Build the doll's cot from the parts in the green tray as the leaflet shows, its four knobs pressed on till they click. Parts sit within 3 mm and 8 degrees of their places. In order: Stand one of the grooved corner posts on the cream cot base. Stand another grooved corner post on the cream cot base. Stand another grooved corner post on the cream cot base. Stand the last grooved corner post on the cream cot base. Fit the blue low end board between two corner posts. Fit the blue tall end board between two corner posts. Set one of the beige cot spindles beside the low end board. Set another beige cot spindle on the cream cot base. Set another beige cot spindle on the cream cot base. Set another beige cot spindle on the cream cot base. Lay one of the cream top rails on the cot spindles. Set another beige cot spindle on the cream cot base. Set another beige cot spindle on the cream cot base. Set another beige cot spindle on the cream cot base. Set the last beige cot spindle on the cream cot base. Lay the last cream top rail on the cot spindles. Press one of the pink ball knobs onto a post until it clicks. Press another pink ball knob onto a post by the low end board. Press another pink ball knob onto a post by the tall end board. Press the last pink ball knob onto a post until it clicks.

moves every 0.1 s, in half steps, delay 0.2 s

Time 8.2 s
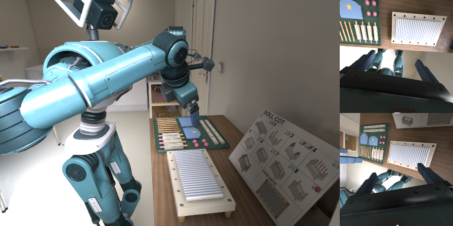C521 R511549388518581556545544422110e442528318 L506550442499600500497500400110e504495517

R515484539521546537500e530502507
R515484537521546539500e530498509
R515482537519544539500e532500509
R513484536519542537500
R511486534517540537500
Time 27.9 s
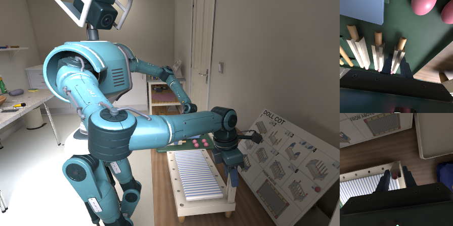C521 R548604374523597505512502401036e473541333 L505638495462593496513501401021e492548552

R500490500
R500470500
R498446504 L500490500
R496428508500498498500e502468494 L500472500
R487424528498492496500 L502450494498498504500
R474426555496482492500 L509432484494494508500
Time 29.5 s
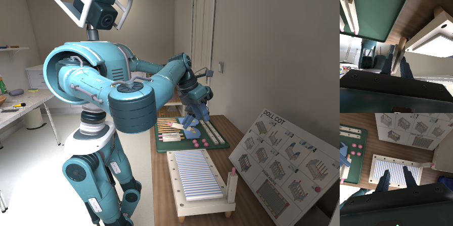C521 R527566420542590513553487416036e486529341 L517602473441568456543480412021e497544547

R455472596494476488500 L528440449477482523500
R457472591496476488500 L528438451477482523500
R463478575498480490500 L528440453479482521500
R474484553498486492500 L526444455481482519500
R487490530500492496500 L523454463483486515500
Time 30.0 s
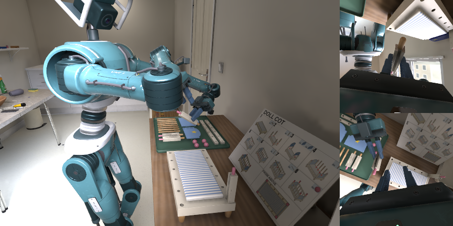C521 R516559443549585520568477430036e499525360 L524585460439544434562475426021e500546540

R496496512 L517468475488490512500
L508482486494494508500
hold
L500498498
hold
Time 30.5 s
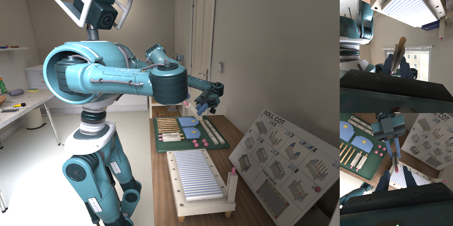C521 R514558447550584521570476433036e500524364 L528578454441532426570475433021e501547538

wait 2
R510516504498498502500
R520532507
R524542509
R524542509500500502500
R522536507
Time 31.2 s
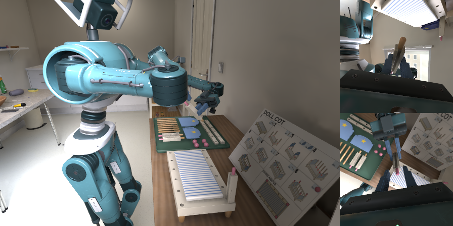C521 R516561448549585521571476434036e500526364 L528578454441532426570475433021e501547537

R518528507
R510516504
hold
hold
R500498500500500500464
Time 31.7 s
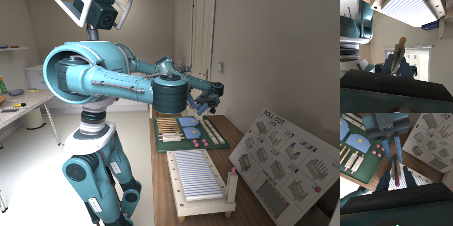C521 R521569450548585521571477434036e500531365 L528578454441532426570475433021e501547537

hold
hold
hold
L500500500498500500517
hold
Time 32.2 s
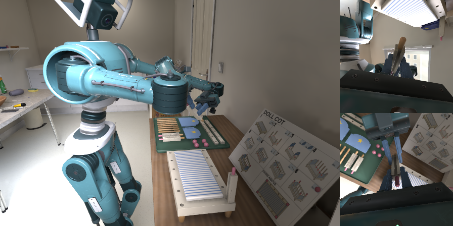C521 R521569450548585521571477434022e500530365 L528578454441532426570475433021e501547537

L500500500500500500500
hold
R498502496 L502498502
R497504482500504504500 L511494514
R495508464500510510500 L521490531
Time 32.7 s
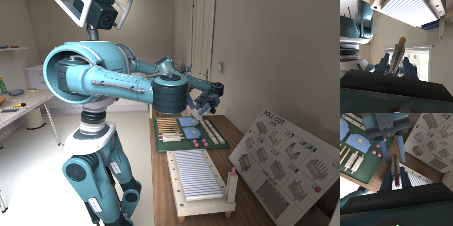C521 R521569450548585521571477434021e500530364 L528578454441532426570474433038e501547537

R494514442499516516500 L518498549504504494500
R491520424497520520500 L508514560510510488495
R487524409495522524500e464500437 L488538564517514483500e493480528
R485524405495524526500e458500434 L468556559521518479500
R487524405497524526500e454498438 L460564557523520477500
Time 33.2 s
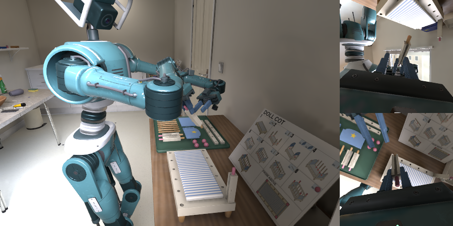C521 R519573436539591515565484425021e494532352 L531579465440539430566474429033e500544541

R487524405497524526500e450504440 L460564557525520477500
R487522405495526526500e450504444 L460566557525518477500
R485522405495526526500e450500450 L460564557523518477500
R485522405495524526500 L462564557523520477500
R485522405495524526500 L464562557523520477500
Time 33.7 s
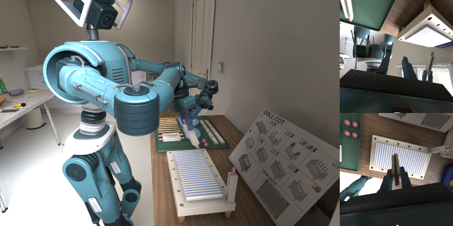C521 R516578413520598506550495414021e483532339 L522594479440562449549478415033e496542549

R485522407495526526500 L462562557523520477500
R485522409497526526500 L462562559523520477500
R485520407497524526500 L464560559523518477500
R487522409495524524500 L464562557523518477500
R487526417495522522500 L466564551521518479500
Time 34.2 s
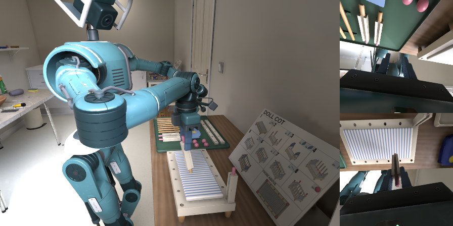C521 R511585386495600501528502404021e467532327 L511612496451584477526489404033e489541560

R488532432497518520500 L472564543519514483500
R493532458498510512500 L485554525510508490500
R499532484498504504500 L496540510
R500520498 L502522502
hold
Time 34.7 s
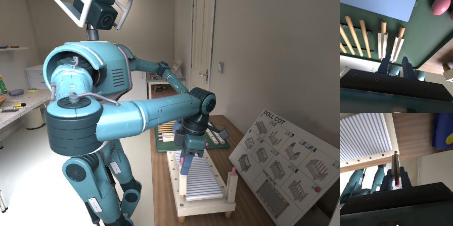C521 R509592370479598500513503401021e462533324 L504627506462592495514501401033e485543562

hold
hold
hold
R502506502500502502500 L500512498502500500500
R502514502 L500524498
R502518502 L498528498
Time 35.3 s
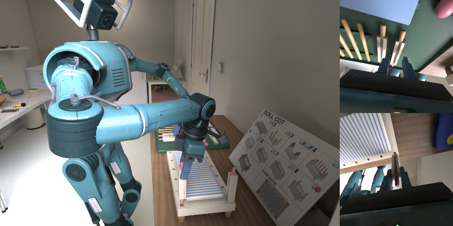C521 R509594369479598500512502401021e461534324 L504630506462592495514501401033e485544562

R502516502500500502500 L500526500500502498500
R500518500 L500524500
R500524500 L500520500500500500500
R500526500 L500512500
R500524500e504498502
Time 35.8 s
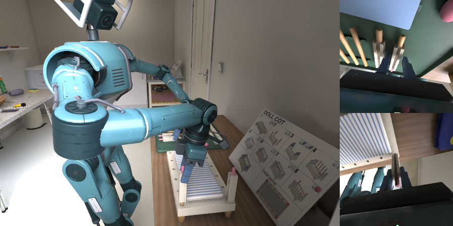C521 R509599370477597500511503401021e463536325 L504637506462593496513502401033e486548559

R500514500e498496498
hold
hold
L500500500500500500467
hold
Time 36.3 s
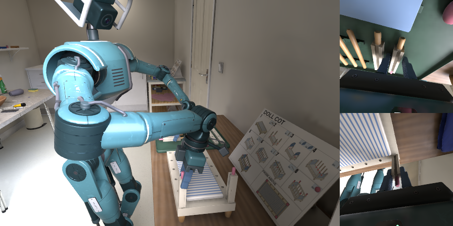C521 R509603370478597500511503401021e463536325 L504638506462592496513502401033e486548559

hold
hold
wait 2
R500500500500500500515
hold
hold
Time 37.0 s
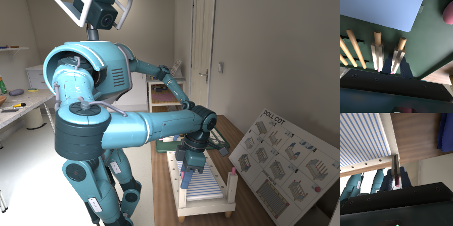C521 R509603370477597500511503401021e463536325 L504638506462592496513502401021e486548559

hold
R500490500 L500488500
R500470500 L500470500
R500448504500498498500 L502448496496496502500e498472514
R500432510502496496500 L504432488490490506500
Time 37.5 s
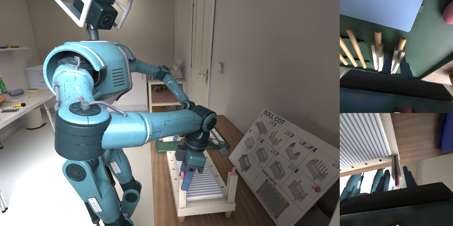C521 R509602370477597500511503401036e463536325 L504637506462592496513502401021e486548559

R503432524504488492500 L507430480486484509500
R506446544508478488500 L509438472480480511500
R508460558511470484500 L511446468476476513500
R508464562513468482500 L513448466473474515500
R508464564513468482500 L513448466475474515500
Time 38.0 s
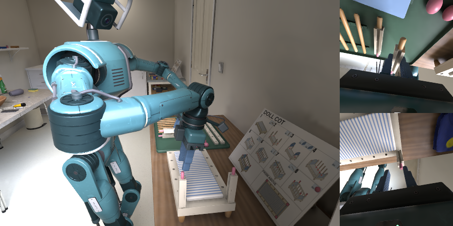C521 R510586377485599502523506403036e464531325 L506619501458588480526491404021e484541564

R508464564513468482500 L513448466476474513500
R508464564513468482500 L513450468476474513500
R508464564513468482500 L513448468474474513500
R508462564513468482500 L513446466474474513500
R508462564513468480500e522488513 L513446466476474513500
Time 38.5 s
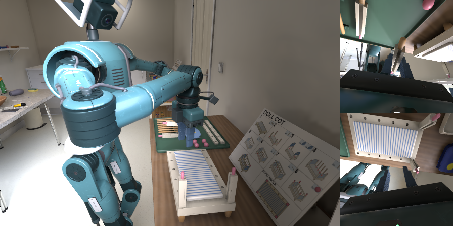C521 R512576393500599511552509415036e469530328 L509606492456575450550475417021e480541567

R508462564513470480500 L515448469476474513500e490496510
R508464564513470482500 L515446469473474515500
R508462564513468482500 L517446471473474515500
R506462564513468482500 L517446471474474513500
R506462564513468482500 L517446471476476513500
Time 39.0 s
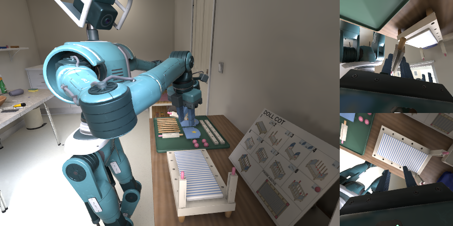C521 R514566410512596524575507434036e476528333 L513591483463555425572466439021e477541570

R506462564511468482500 L515446471476476513500
R506462566513468480500 L517444471474474513500
R504462566513470480500 L519444473474474513500
R504460566513470482500 L519444473476474513500
R504460566513468482500 L519446473476474513500
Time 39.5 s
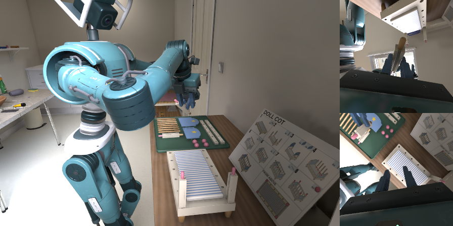C521 R516556428519590539591498459036e484527339 L518577476477532408587465466021e473543572

R504460564513468482500 L517448475476474513500e488502506
R504460564513468482500 L517450477476476513500
R504462562513470482500 L515458481480480511500
R504464560511472482500 L510472486486486507500
R502470550509476484500 L504484492492492504500
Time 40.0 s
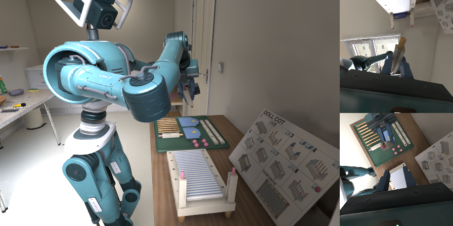C521 R517545445520582554598485486036e491527348 L522563469497509400596472494021e470545573

R501480536506482490500 L502492498
R499488520506490494500
hold
hold
hold
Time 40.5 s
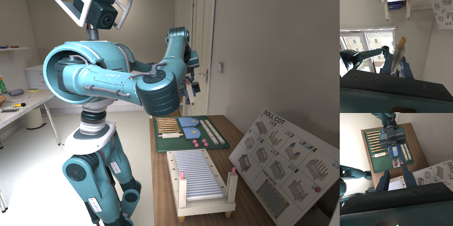C521 R517539455519575563597475501036e495527353 L524560467502504400597474501021e470545573

hold
hold
R506514512
R509528524498498500500
R511536530
R511536528
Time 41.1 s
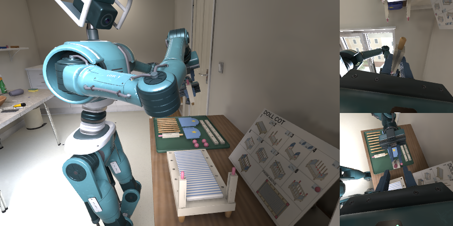C521 R518541456519575563597475500036e495527353 L524560467502504400596474501021e470545573

R509532524
R507526520
R504514512
hold
hold
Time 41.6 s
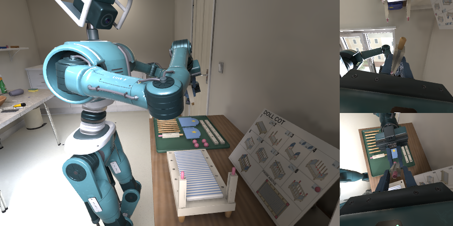C521 R521549463518576562597475501036e498531359 L524560467502504400596474501021e470545573

R500500500500500500464
hold
hold
hold
R500500498 L498500500500500500517
hold
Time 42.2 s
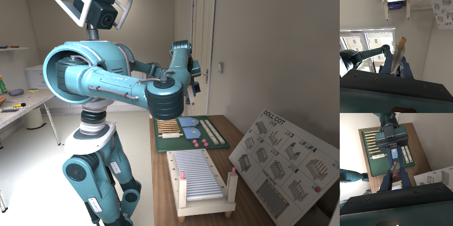C521 R520549463518576562597475501021e498531359 L524560467502504400597474501021e470545573

hold
hold
L502500504
R502506500498494500500 L501500518
R504512498496486498500 L499500538
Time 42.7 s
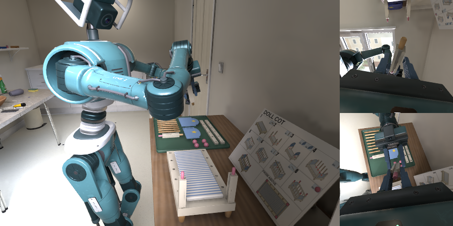C521 R521549463518576562597475501021e498531359 L523560467502504400597474501038e469545573

R506520496494478498500 L494508554506504496500
R508524494490472498500 L490518558512510492495
R512528494488468498500 L486532546518514487500
R512530494488464496500 L483544531525518483500
R512530492488464496500 L483548523529518483500
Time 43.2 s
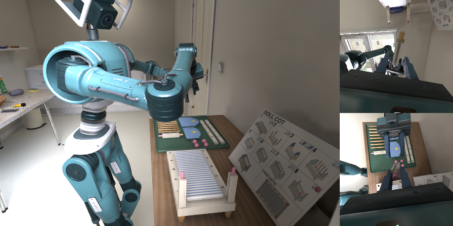C521 R522553462511578561595474517021e498533360 L522562478499509400596471497037e465542577

R512530490488464496500 L483548523529518483500
R512530490488466496500 L483548525529520483500
R510530492488466496500 L483548525529520483500
R512530492488464498500 L483548525527520483500
R512530490488464498500 L483546525527520483500e506488500
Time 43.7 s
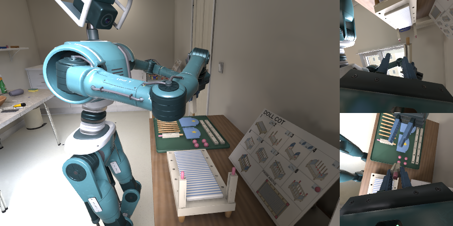C521 R525561460495584554583474549021e500534365 L518574485486533407588461473033e465540577

R514530491488466496500 L483548527529518483500e506486500
R514528491488466496500 L483546527529518481500
R514528491488464496500 L483546527529520481500
R514530491488464496500 L485546527527520483500
R514530491488466496500 L487546528527518483500
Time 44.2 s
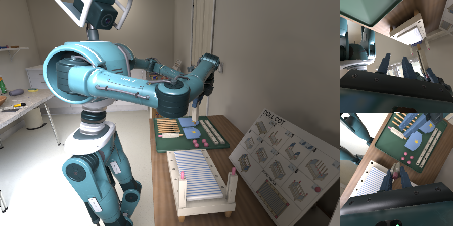C521 R529570458482590540560478577021e503535373 L513588493478561424572458445033e466537577

R514530489488466496500 L487546528529518483500
R514530489488466496500 L485546529529518483500
R514528489488464496500 L485546527529520483500
R516528491488464496500 L487546530529518483500
R516528491488466496500 L487546530529518483500
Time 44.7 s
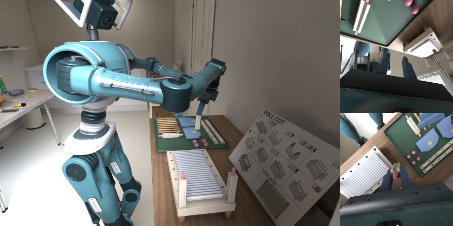C521 R532578455476594525534484593021e504534380 L509599500477579443556463426033e466537577

R516528489488466496500 L487544530527518483500
R516528489488466498500 L487542530527520483500
R516534491488468498500 L489542530529520483500
R514538493490472496500 L489544530529518483500
R508538494494482498500 L489544528527518483500
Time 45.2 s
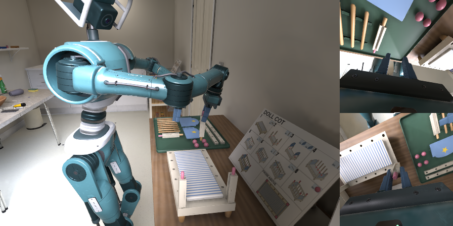C521 R537586452474596507502493600021e506534389 L506611508483594469537477410033e466537577

R502534498 L487542528527520483500
R500520500 L489546526527518483500
R500508500 L493550524523514485500e510512492
L496546514512508492500
L500536506
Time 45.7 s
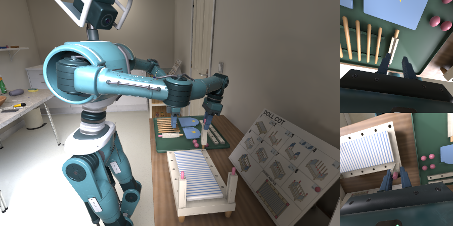C521 R538594451475597499488498599021e505536394 L503624516497600498517498401033e468541575

L498522500
hold
hold
hold
hold
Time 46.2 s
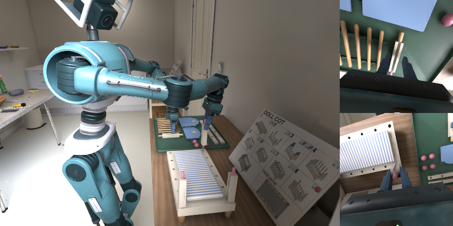C521 R538595451475597499488498599021e505537394 L502630517499600501515501401033e469542574

R500508502500500498500 L500512500500502498500
R500514502500502498500 L500524500
R500518502500502498500 L500528500
R502516502 L502526500502500500500
R500520500 L500524500
R500524500 L500520500
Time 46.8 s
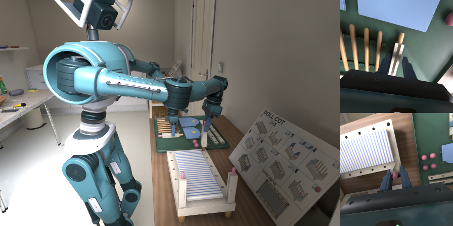C521 R538597452477597500489498599021e505538394 L503635517500600501514501401033e470544574

R500526500
R500522500 L500504500
R500514500
L500500500
hold
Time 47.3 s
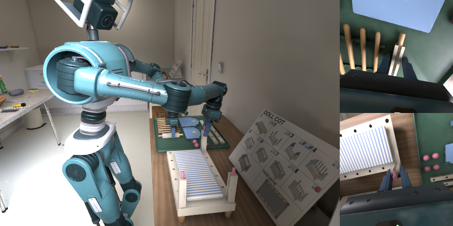C521 R538603452476597500489498599021e505540394 L502638517500600502514502401033e471546572

L500500500500500500467
hold
hold
hold
hold
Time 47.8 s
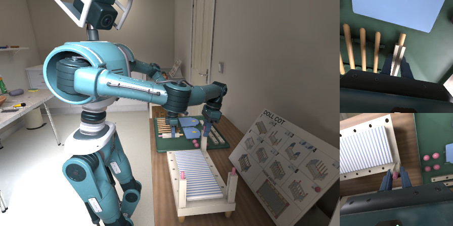C521 R538603452476597499489498599021e505541394 L502638517500600502514502401021e471546572

hold
R500502500500500500515
hold
hold
hold
R500490500 L500490500
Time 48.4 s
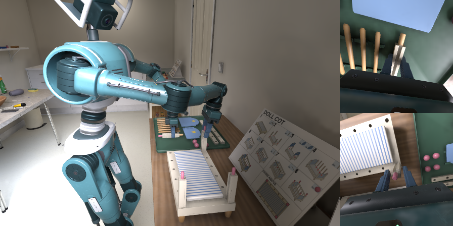C521 R538604452476597499489498599036e505541395 L502638517500600502514502401021e471546573

R500470500 L502472500
R498448502500500498500 L502450492498498504500
R494432502500498496500 L505434480496498510500
R478432507502496488500 L505430464493496518500
R453444514505492476500 L510438444491494528500
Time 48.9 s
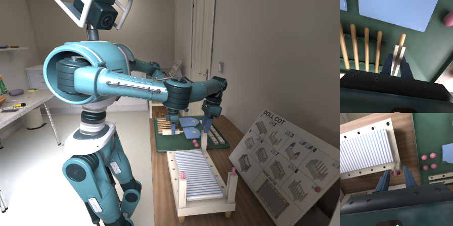C521 R538594452478598499488498599036e506536393 L503629516496600500515501401021e470543574

R437456520505488468500 L510444434491492534500
R433462522505488466500 L512446430491492534500
R431462524507488466500 L512446430489492534500e556498454
R429460526507488466500 L512444430489494534500e554496452
R431458526505488466500 L512442430489494534500e550498450
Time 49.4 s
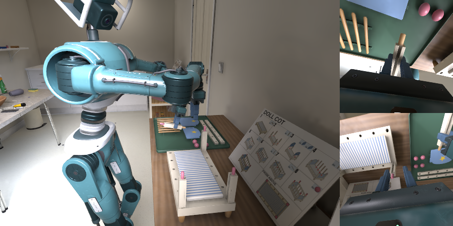C521 R522581457505600503479498598036e505529382 L506614499469595491522497402021e483542564

R431460524505488466500 L512444430489492534500
R433460524505488468500 L512444430489492534500
R437462522505488470500 L512442430489492534500
R449468518505490476500 L512444434489492532500
R464476513503494482500 L512448438489492530500
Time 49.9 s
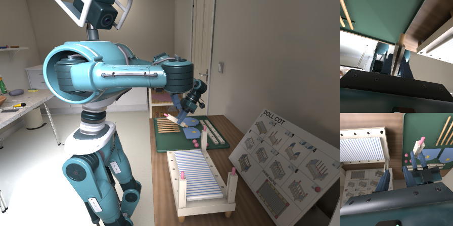C521 R504570463534593509468502595036e506521386 L509598480443579479529495405021e495543550

R480486507502496490500 L512458450491494526500
R492496504 L507470464493496518500
L505482480496498510500
L500494492
hold
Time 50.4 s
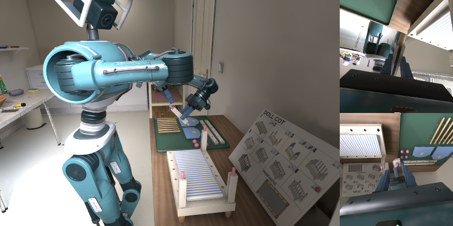C521 R499567465542590512466503594036e506518390 L511588469430565471535495406021e500544541

hold
R500500500 L500500500
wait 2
R508516502
R516532505
R522542505
